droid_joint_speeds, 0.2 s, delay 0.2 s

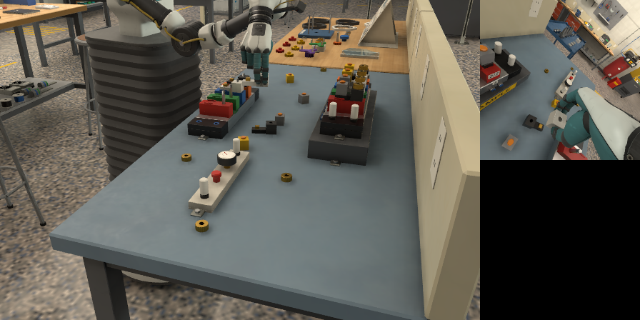R joints 51 -8 68 -42 -102 61, 608 -262 154, 0 0 -100, 34 -94 0, 24, tips 13 26 124, 24 65 125, 6 66 125, -10 43 56, -22 41 51. Torso joints 355. Base. Camera 1104 -1257 479, -44 77 -46, 87 49 -1

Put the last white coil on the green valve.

[0.00, 0.00, -0.01, 0.01, 0.00, 0.00, 0.90, 0.000, 0.000, 0.000, 0.000, 0.000, 0.000, 0.000, 0.000, 0.000, 0.000, 0.000, 0.000, 0.000, 0.000, 0.000, 0.000, -0.125, 0.178, -0.23]
